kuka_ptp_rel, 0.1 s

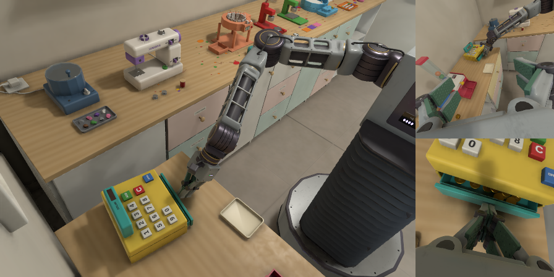R joints 88 61 -104 87 -116 48 49, 722 -434 35, 53 -9 -84, -18 -98 0, 0. L joints 42 47 -14 136 -93 74 2, 457 81 383, 39 -79 -47, -90 -44 -1, 112. Torso joints 188. Camera 1072 -66 818, -53 -45 -72, -71 70 8

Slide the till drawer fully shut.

R: PTP_REL {A1 -0.05, A2 -0.54, A3 0.19, A4 -0.95, A5 0.49, A6 -0.04, A7 -0.60}
